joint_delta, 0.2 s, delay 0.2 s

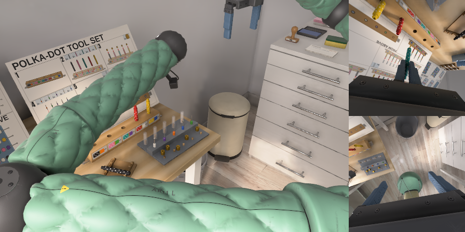R joints 94 34 -63 113 -75 116 -97, 636 -81 308, 0 0 -100, 0 -100 0, 110. L joints 93 50 -86 120 52 -105 -80, 772 263 161, 55 41 -73, -60 80 0, 11. Torso joints 444. Camera 108 635 620, 61 -53 -59, -65 -76 1

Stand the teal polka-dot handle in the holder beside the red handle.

R501500501500501500501500 L474478474489455514526489 T499
